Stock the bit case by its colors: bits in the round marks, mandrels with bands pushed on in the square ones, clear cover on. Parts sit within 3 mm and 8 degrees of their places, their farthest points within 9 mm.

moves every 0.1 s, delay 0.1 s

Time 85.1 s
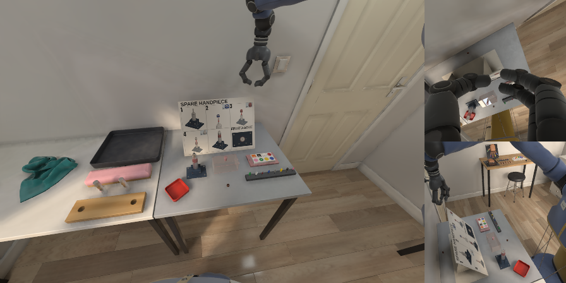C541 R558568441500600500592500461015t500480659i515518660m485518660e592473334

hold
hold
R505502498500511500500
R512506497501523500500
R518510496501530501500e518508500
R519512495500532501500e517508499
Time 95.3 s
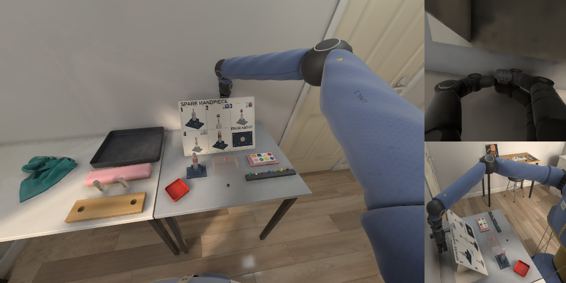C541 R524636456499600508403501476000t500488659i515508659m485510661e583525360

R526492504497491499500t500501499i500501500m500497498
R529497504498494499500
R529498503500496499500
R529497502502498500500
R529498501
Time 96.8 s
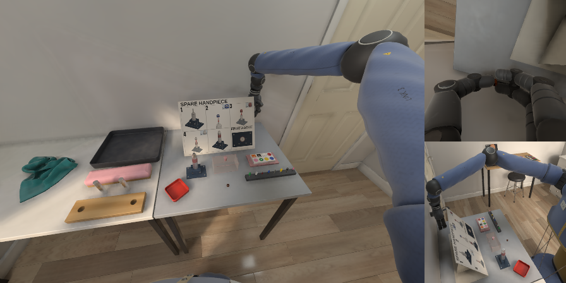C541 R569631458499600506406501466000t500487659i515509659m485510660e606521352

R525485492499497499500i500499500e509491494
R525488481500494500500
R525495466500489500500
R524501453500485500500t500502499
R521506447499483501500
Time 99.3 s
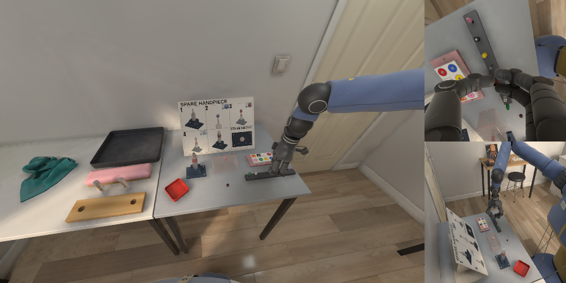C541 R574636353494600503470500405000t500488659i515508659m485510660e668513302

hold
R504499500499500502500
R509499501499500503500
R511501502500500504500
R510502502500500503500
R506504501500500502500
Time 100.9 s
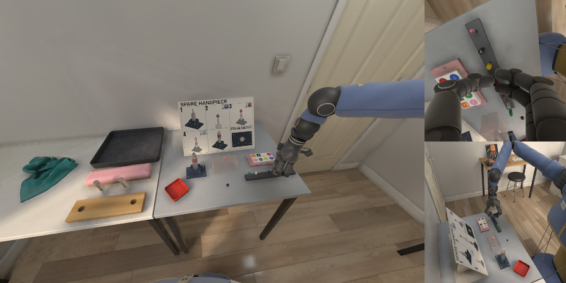C541 R579639355487599501470497405000t500487658i515508659m485510660e674519295

R499504499
R499504499
R499503499t500502499
R499503500
hold
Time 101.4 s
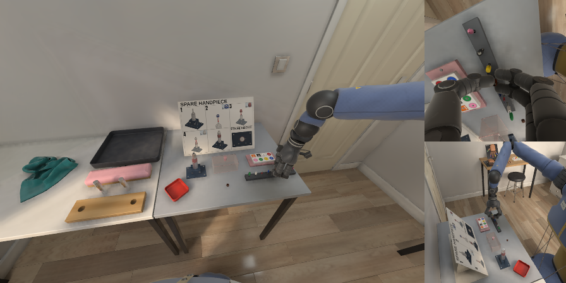C541 R580642354487599501470497405000t500487658i515508659m485510660e674520296

hold
hold
R499499499
hold
hold
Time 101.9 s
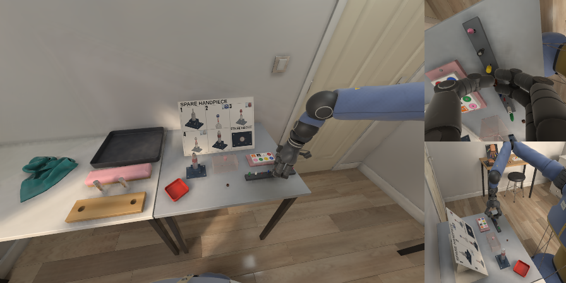C541 R580642355487599501470497405000t500487658i515508659m485510660e674520296

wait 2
Rm500497499
Rt500501500m500499500
Rt500499500i500501500m500501500
Rt500497500i500503500m500502500
Rt500496500i500504500m500504500
Rt500495500i500505500m500505500
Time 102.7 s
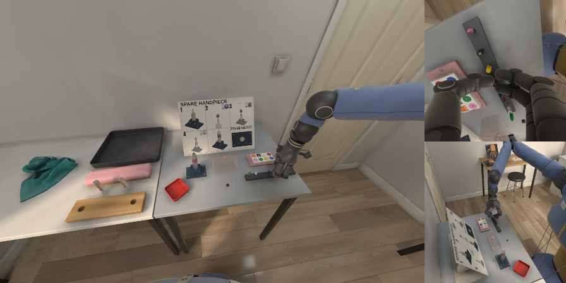C541 R580642355487599501470497405001t500486658i515509659m485511660e674520296

Rt500496500i500507501m500506500
Ri500506501
hold
Ri500502500
hold
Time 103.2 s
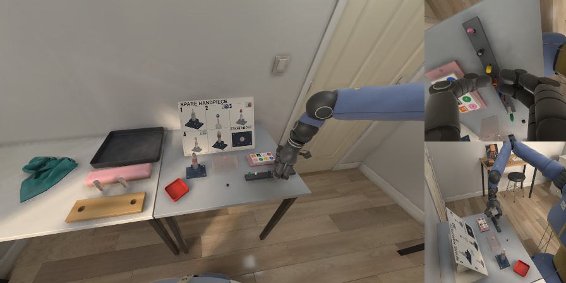C541 R580642355487599501470497405014t500481658i515517660m485518660e674520296

Ri500501500
R499498499
R499493499
R498488499
R497487497500500498500
R496489495499500495500
R494493494499500493500
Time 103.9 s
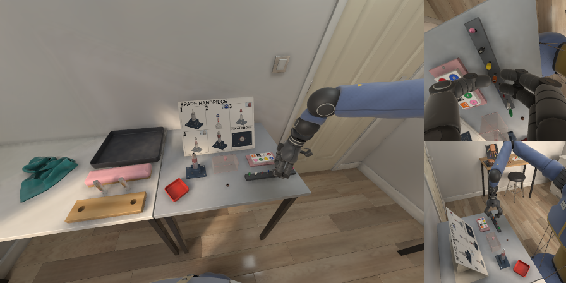C541 R579639354488599501470498405015t500481658i515518660m485518660e673518296

R493497493499500492500
R494501493500500493500
R496503495500500495500
R498504497
R498503498
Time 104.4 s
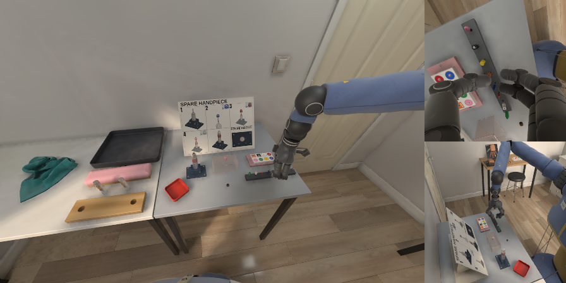C541 R577638351499600500470500405015t500481658i515518660m485518660e666513304

R499502499
R499502499t500499501
R499503499t500498502
R499504499
hold
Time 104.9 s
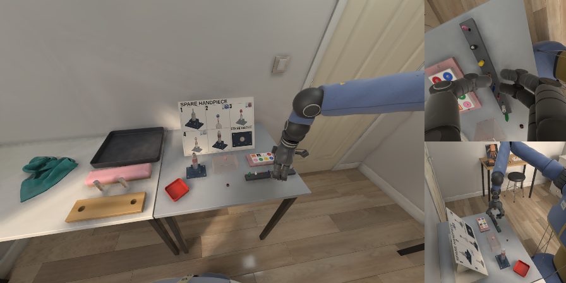C541 R577639351500600500470500405013t500482657i515518660m485518660e666514305

R499503499t500497504
hold
hold
Rt500496505
R499500498
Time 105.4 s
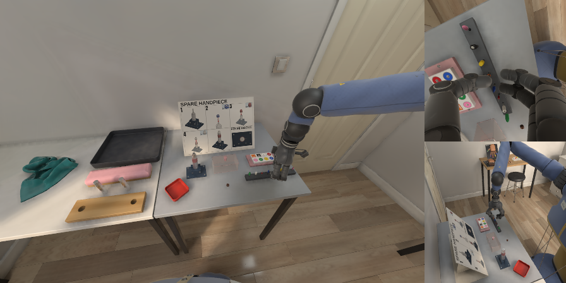C541 R577640352500600501470501405013t500482657i515518660m485518660e666514306

R499494498t500495505
R499487499t500496505e500492495
R499480499499500499500
R498477499499499499500t500501498
R498480499t500503497
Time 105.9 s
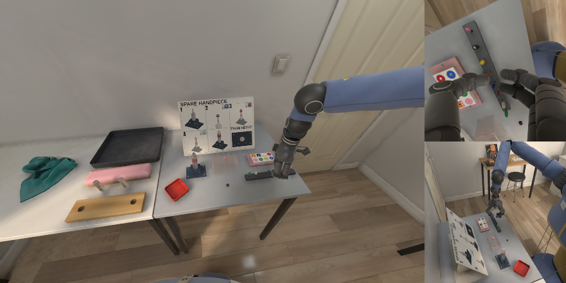C541 R577635351500600500470500405018t500477662i515518660m485518660e665510304

R499486499500499499500t500503497
hold
R499497500
hold
hold
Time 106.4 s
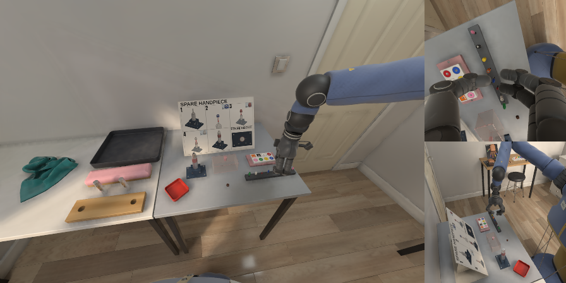C541 R577629351501600500471500404015t500480659i515518660m485518660e665507303

B498502498
B493507491
B485515480
R497497497500500500500 B478524470
B471532461
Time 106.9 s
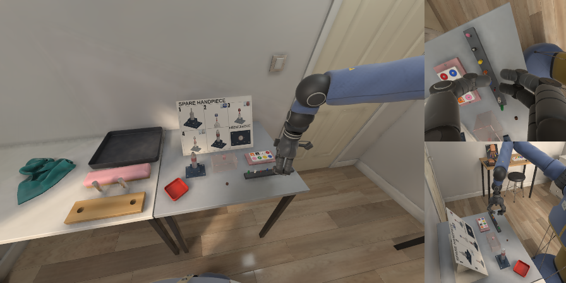C541 R576630351501600499471500404015t500480659i515518660m485518660e663507302

B465539453
B460544446
B457548441
B455551437
B455552436
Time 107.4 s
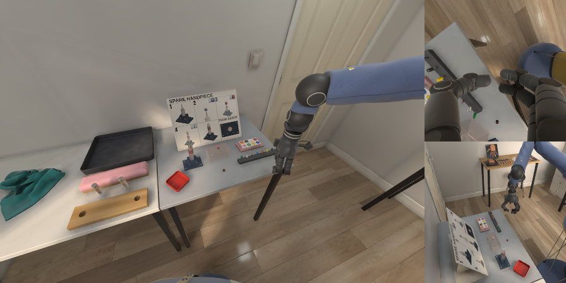C541 R576629351501600499471500404015t500480659i515518660m485518660e664507303

B455551437
B456549440
B460545445
B465540451
B470534459
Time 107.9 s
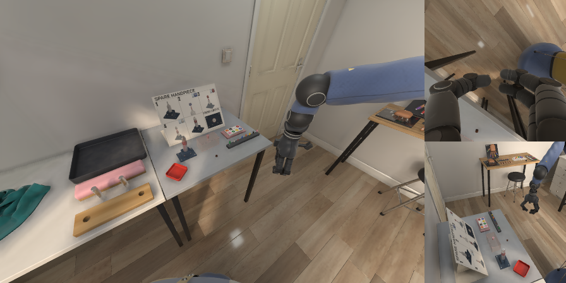C541 R577629352501600500471500404015t500480659i515518660m485518660e665507304

B476526468
B484517478
B492508489
hold
hold
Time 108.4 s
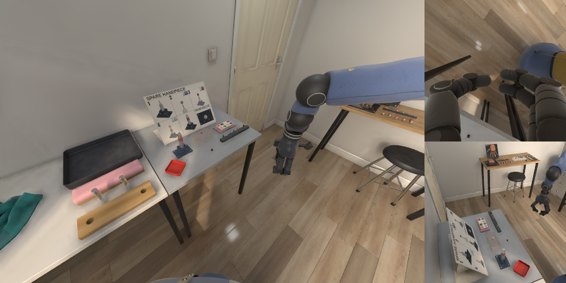C541 R578629352501600500471500404015t500481659i515518660m485518660e666508304

hold
hold
hold
hold
hold
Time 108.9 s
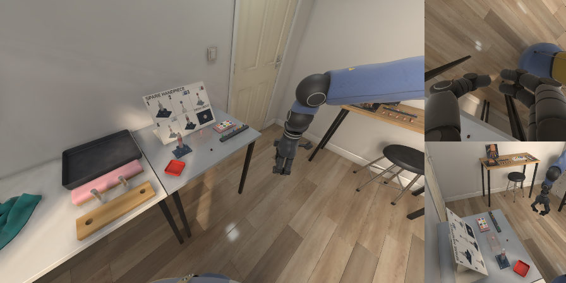C541 R577629351501600499471500404015t500481659i515518660m485518660e665507303

hold
Rt500495504i500505504m500505504
Rt500478515i500523516m500523516
Rt500451521i500549521m500549521
Rt500440514i500557514m500557514
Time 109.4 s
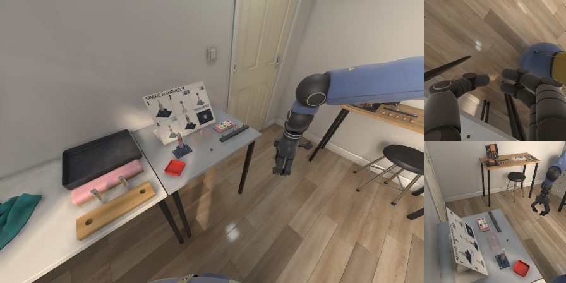C541 R577629351501600499471500404028t500474665i515525666m485525667e664507303

Rt500454503i500548502m500548502
Rt500476497
Rt500488497i500513497m500513497
Rt500494498
Rt500499499i500499500m500500499
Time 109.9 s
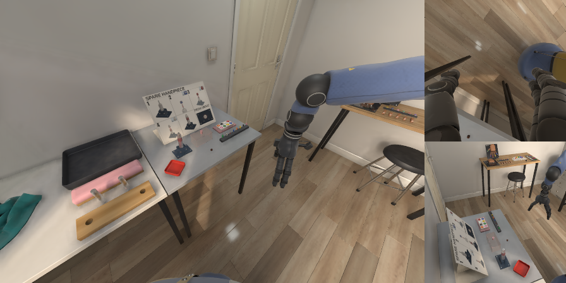C541 R577629351501600499471500404152t500411678i515588679m485588679e664507303

R498494502500496497500t500510500i500489500m500490500
R497488506499489493500t500511500i500488500m500489500
R496485510498484489500t500511499i500490499m500490499e465468523
R496486512497482487500t500508499i500490499m500490499e454457525
R497487512497480486500t500506499i500489499m500489499e450460525
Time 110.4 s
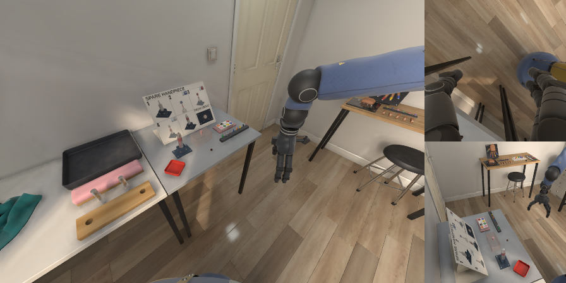C541 R576626354509600499484500401135t500420677i515577678m485578679e656500309

R497489512497480486500t500505500i500488500m500488500e446460523
R498490512498480487500t500506500i500487500m500488500e446464520
R497489513498480487500t500507500i500487500m500487500e450473519
R497491512498480487500t500508500i500488500m500488500e453481518
R497491512498480486500t500509500i500488500m500488500e445474515
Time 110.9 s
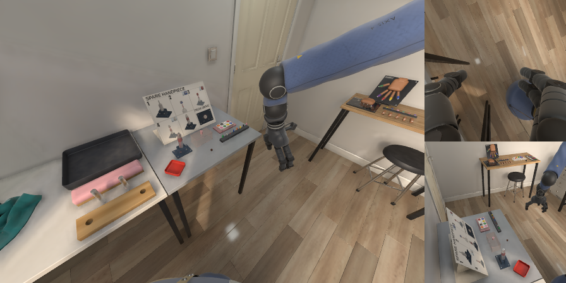C541 R576621361533594501520494402107t500430677i515559678m485560678e629480321

R497491512498480486500t500509500i500488500m500488500e442473512
R495490512498480486500t500509500i500488500m500488500e449481512
R495492513498480487500t500510500i500488500m500488500e454489512
R494492515498480487500t500510500i500488500m500488500e444483508
R491492519497480487500t500510500i500488500m500488500e439483506
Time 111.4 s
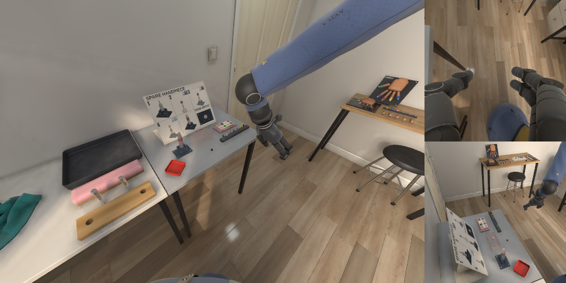C541 R576616368552584513551481416076t500444677i515541678m485542678e603469327

R487491522498479486500t500512500i500488500m500488500e445491508
R481493528498481487500t500512500i500488500m500488500e453502512
R475494535498483489500t500512500i500488500m500488500e454507514
R468496541499488492500t500512500i500488500m500488500e458510514
R463499541500494496500t500512500i500494500m500489500e463514515
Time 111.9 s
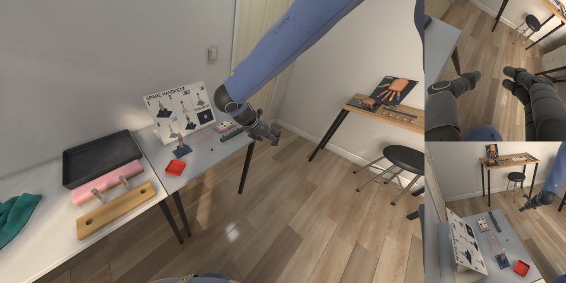C541 R569613382563572529570463439041t500461677i515524678m485525678e574465332

R460502540501500501500t500513500i500495500m500495500e470517515
R459503539502505504500t500513500i500496500m500496500
R459503539502508506500t500512500i500497500
R459504539502508506500t500502499i500497499m500496499
R458503539502506504500t500501500i500499500m500499500
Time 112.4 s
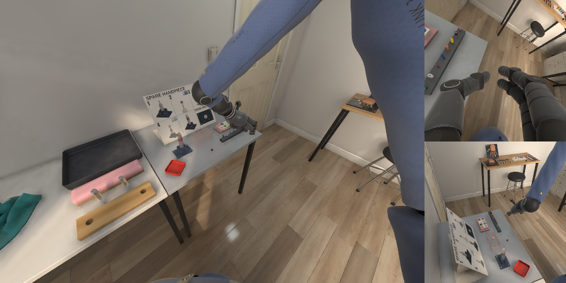C541 R549614404563573528569464437012t500480677i515515678m485515678e558473340

R459503539t500502499m500499499
R465500536500495497500t500507498i500497499m500497499e460519508
R473498530499487492500e459513502
R483495520499481489500t500499501i500501500m500501501e468507498
R493496511498479487500t500498502m500503501e483505499
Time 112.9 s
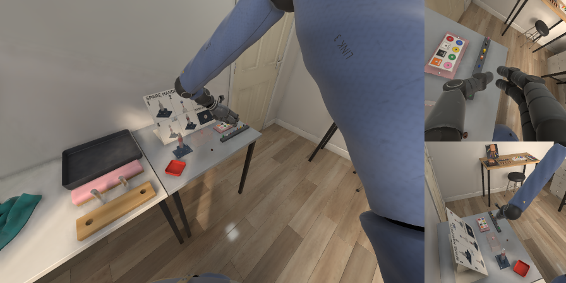C541 R531616424563572528570463439003t500486675i515512677m485511677e539483344

R501502506498479487500
R503512505498479487500
R502524505499482489500t500501500e495521511
R501535504499487492500e503534520
R502536502499492495500e503534519
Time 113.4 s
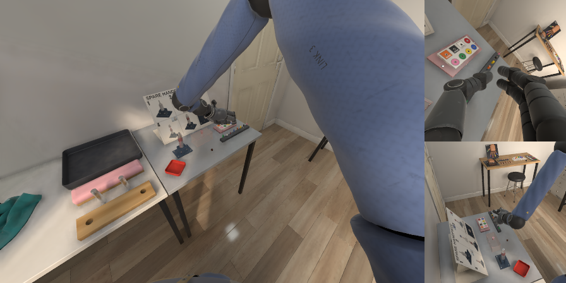C541 R530619429564559549576444468007t500484677i515514678m485514678e532487346

R501529501
R500516499
hold
hold
hold
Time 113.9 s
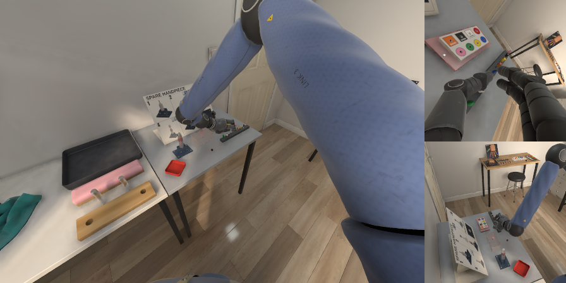C541 R531633430563557552576440473007t500485677i515514678m485514678e533498351

R499508501500499500500
R499516503
R500518504e506524511
R501514503e515525513
R502508501e513519510
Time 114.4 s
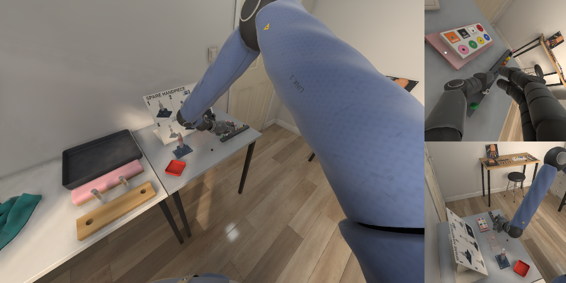C541 R531638432563557553576440474007t500485677i515514678m485514678e533503353

hold
Rt500497501
Rt500496501
hold
Rt500495501
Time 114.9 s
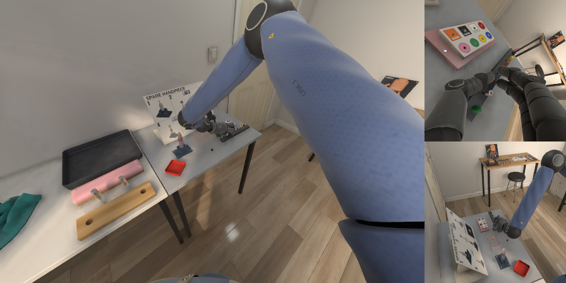C541 R532640432563557553576440474004t500487676i515514678m485514678e537506355

Rt500501501i500497500m500496500
R500500498t500502501i500496500m500495500
Ri500496500m500495500
R500500499t500503501i500496500m500495500
Rt500498501i500499501m500499500
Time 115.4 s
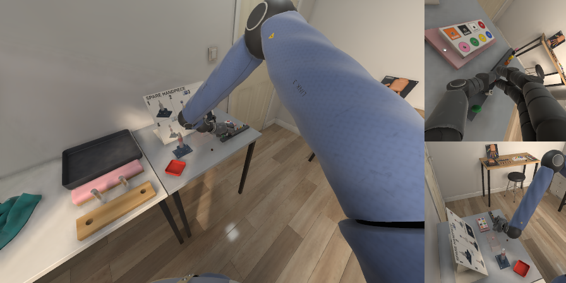C541 R532640432563557553576441474000t500490676i515510678m485510678e537506355

R500499499t500502499i500498499m500496498
Rt500506497i500496497m500493496
Rt500509495i500493496m500491495
R499497499t500507497i500496498m500493497
R499489499t500503499i500499500m500495498
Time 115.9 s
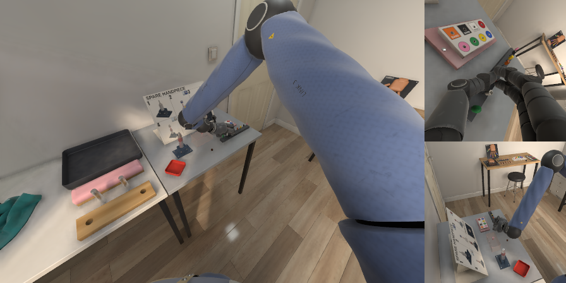C541 R532640432563557553576441474000t500492675i515506676m485509678e537506355

R499480501500499500500t500501500i500501501m500496499
R499477512500497499500
R499480525499495498500
R498486539499492497500m500495498
R497491548499489497500e512510506
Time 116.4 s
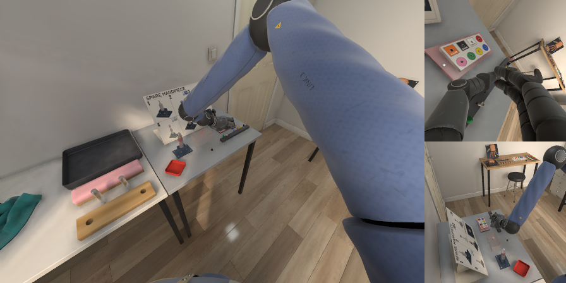C541 R532632439561557556576439479000t500491675i515507677m485509678e539502354

R497495550499488497500t500504499i500499500m500494498e522520511
R498498548499488497500t500505498i500498499m500493497e529527514
R499502542499490497500t500506497i500497499e527529513
R499504534500491498500t500507497i500496499m500492497e525529512
R498507523501493498500t500508496i500496498m500491496e516525509
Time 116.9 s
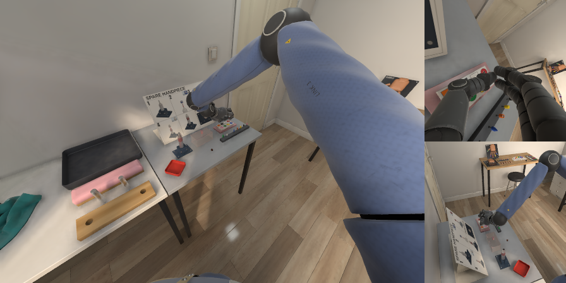C541 R531631464553555564575434494000t500492675i515506676m485509678e548510358

R498509513501496499500i500496498m500490496e514525508
R498506505i500496498
R499502501t500504498i500499499m500492497
R499499499501499500500t500501500i500501501m500495498
hold
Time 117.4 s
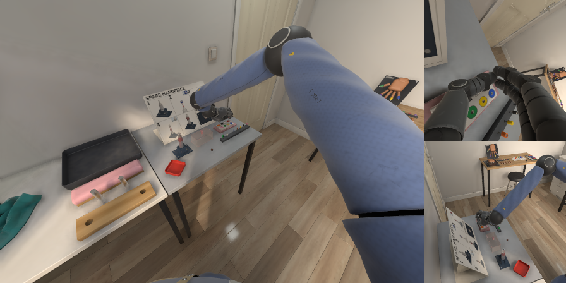C541 R531634469551554567574433497000t500492675i515505676m485509678e554518361

hold
R499500498504500501500t500503499
R499502497507500501500
R499503498506500501500
R499502499
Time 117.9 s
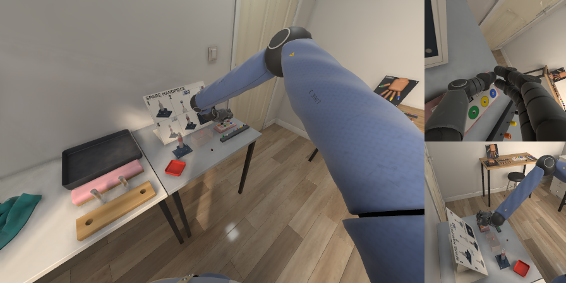C541 R531635469550551570575434494000t500492676i515506677m485509678e554519361

R500501499
R499500499
R499500499
R499501499
R499503499
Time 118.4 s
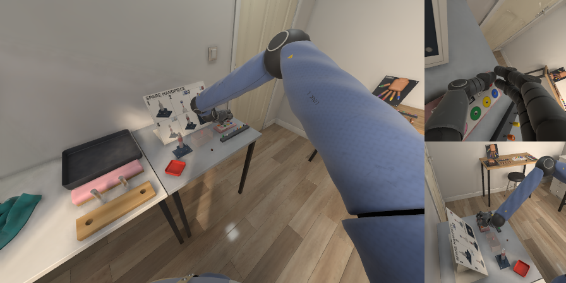C541 R531636469550550571575435493000t500492676i515506677m485509678e554520361

R499503499
R499503499
R499503499
R499504499
R499498499t500504498i500498499m500494498
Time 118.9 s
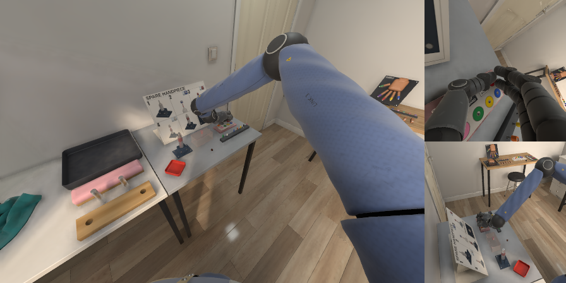C541 R531639469550550571575435493000t500492676i515506677m485509678e554522362

Rt500504498m500493498
hold
Rm500493497
Rt500505498
hold
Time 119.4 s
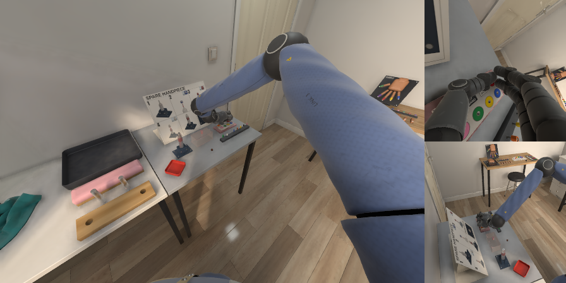C541 R531638469550550571576435493000t500492676i515506677m485509679e554522362

Rt500504498
Rt500502499i500499500m500497499
R500498499t500499500i500501500m500501500
Rt500498500i500502500m500502500
R499497499t500497500i500504500m500503500
Rt500496500i500505500m500504500
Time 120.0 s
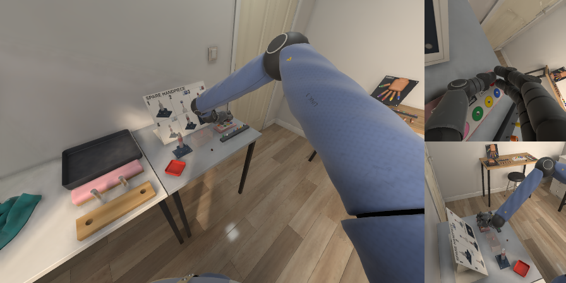C541 R531638469550550571575435493000t500491676i515507677m485511679e554522362

R499496499t500494500i500506500m500505499
R499491496t500495501i500505501
R498483491t500496501i500504501m500502500
R499480479499502501500
R502482465499505503500
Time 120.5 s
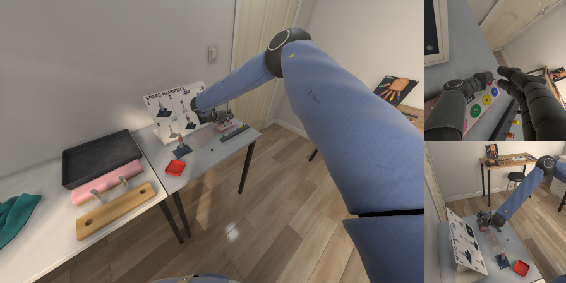C541 R531635467550550571575435493008t500484676i515514677m485516678e555519361

R506488454499506504500
R507493449499507504500e500478493
R509499449499508504500e488473490
R508502452499508504500e481472489
R508509465499506503500i500501501e488488495
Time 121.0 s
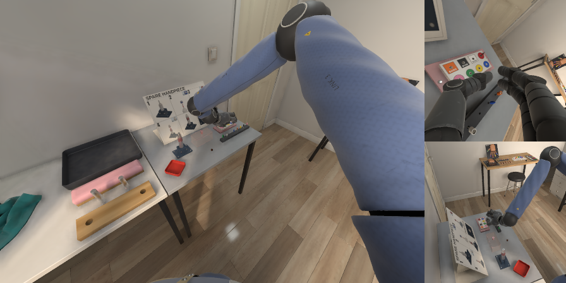C541 R534630445552554566579440486009t500484676i515514677m485516678e556506357

R507515481499504502500e496505502
R506520494
R504518501
R501511502
hold
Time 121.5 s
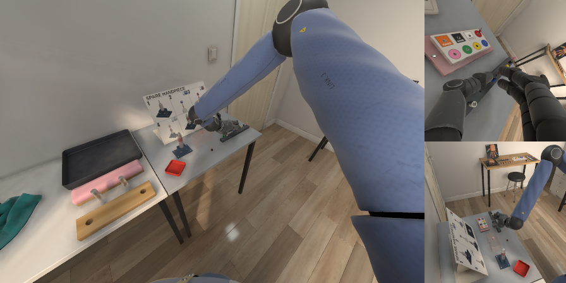C541 R537638436554557562580443482010t500483677i515516678m485516678e554506357

hold
hold
R500498499t500502500i500497500m500498500
Rt500505500i500494500m500494500
hold
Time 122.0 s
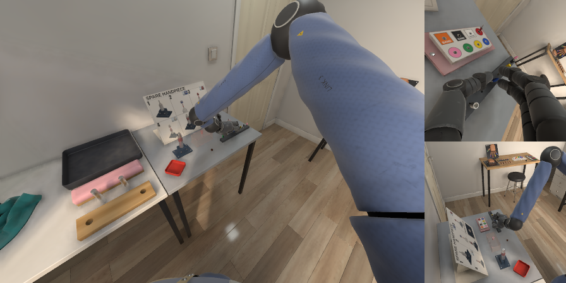C541 R538639436554557562580443482009t500484677i515515678m485516678e554507357

R499498499t500505500i500494500m500494500
Rt500502500i500498499m500498499
Rt500504498i500497498m500496498
Rt500508496i500495497m500493497
R499497500t500511495i500493497m500491496
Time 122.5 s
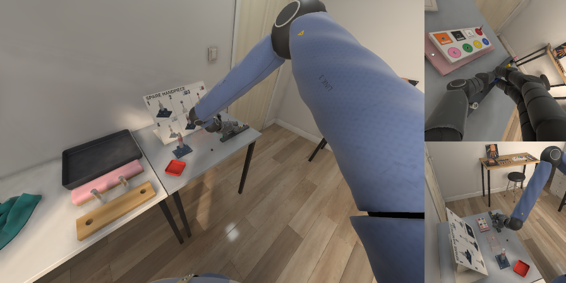C541 R538639436554557562580443482000t500488677i515508678m485511678e554506357

R499489500t500509495
R499481503500499500500t500509496i500495498m500490496
R498480514499493499500
R497484526498487498500
R496489535498483497500e534503501
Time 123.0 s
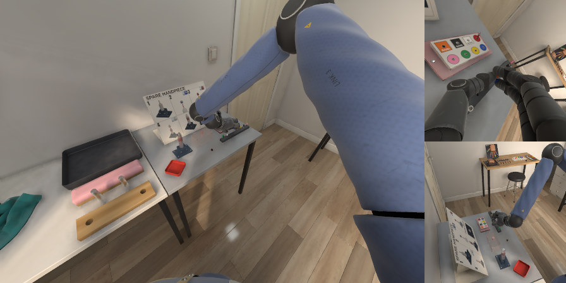C541 R538633439552557564580442486000t500491675i515504676m485510678e557502356

R496493539499481497500e550517505
R497497538499481498500e560526506
R498499534499483498500e559529504
R498503525500487499500e548530503
R497506516501491499500e535529503
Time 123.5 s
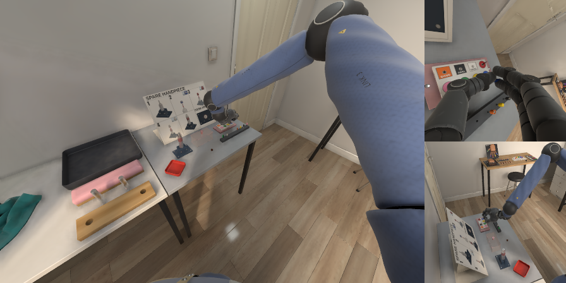C541 R536631458535557574578438511000t500491675i515504676m485510678e579509356

R497504507501495500500e521520502
hold
hold
hold
R500500499
